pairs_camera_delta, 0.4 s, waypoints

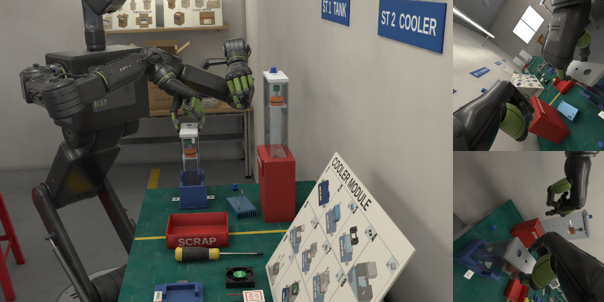R -106 -67 1488, 5 99 -13, 100 -4 3, 28, tips 14 18 124, 14 76 125, 7 45 62, -10 43 56, -22 41 51. L 38 -130 1510, 22 97 -11, 17 7 98, 0, tips 21 -44 81, 18 -48 125, 6 -43 75, -10 -40 66, -22 -38 59. Base. Camera 1389, -3 -95 -31

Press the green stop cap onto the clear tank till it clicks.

R: position x=+1 y=+0 z=+0 grip=-15 thumb thumb_x=+1 thumb_y=+20 thumb_z=-4 index index_x=+3 index_y=-21 index_z=-4 middle middle_x=+0 middle_y=+0 middle_z=+0 ring ring_x=+0 ring_y=+0 ring_z=+0 little little_x=+1 little_y=+0 little_z=+0 | L: position x=+0 y=+0 z=+0 rotation rx=+0.0 ry=-0.1 rz=+0.1 thumb thumb_x=+0 thumb_y=+0 thumb_z=+0 index index_x=+0 index_y=+0 index_z=+0 middle middle_x=+0 middle_y=+0 middle_z=+0 ring ring_x=+0 ring_y=+0 ring_z=+0 little little_x=+0 little_y=+0 little_z=+0 | base forward=+0 left=+0 turn_left=+0.0
